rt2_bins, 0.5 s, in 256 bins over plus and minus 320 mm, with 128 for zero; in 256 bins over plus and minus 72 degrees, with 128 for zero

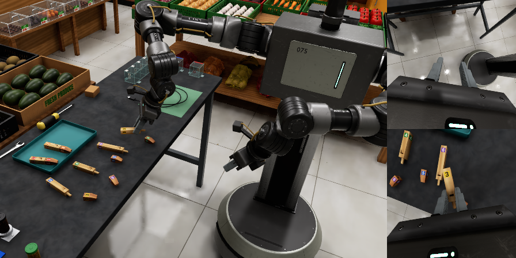R 418 -547 80, 23 -38 -90, -85 -53 0, 17. L 510 -150 147, -24 -50 -83, -90 43 0, 40. Camera 1297 1 843, -76 -28 -59, -39 92 7

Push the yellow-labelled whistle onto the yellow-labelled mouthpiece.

0 138 172 132 128 128 216 255 126 123 124 126 129 138 162
